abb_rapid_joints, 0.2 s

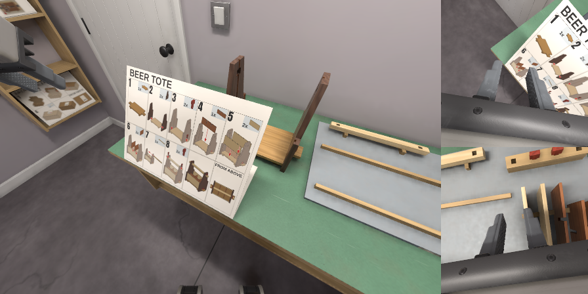R joints 114 119 -97 93 -99 75 -3, 268 -678 174, 46 -20 -87, -41 -91 -1, 27. L joints 119 80 -85 134 -98 93 62, 391 312 317, 61 11 -78, 18 -98 0, 36. Torso joints 466. Base. Head 0 49. Camera 118 0 457, 66 0 -75, 0 -100 0
T_ROB_R: MoveAbsJ [113.5,119.5,-96.6,93.0,-99.1,74.6,-2.9], vmax, fine, tool0;
T_ROB_R: g_MoveTo 26.7;
T_ROB_L: MoveAbsJ [118.5,79.8,-84.8,134.2,-97.7,93.4,62.3], vmax, fine, tool0;
T_ROB_L: g_MoveTo 35.8;
Set_torso [466.4];
Set_base [0.0,0.0,0.0];
Set_head [0.0,48.8];

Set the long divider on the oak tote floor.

T_ROB_R: MoveAbsJ [113.9,116.9,-98.9,81.2,-97.7,72.0,-10.1], vmax, fine, tool0;
T_ROB_L: MoveAbsJ [118.5,79.7,-84.8,134.1,-97.6,93.5,62.3], vmax, fine, tool0;
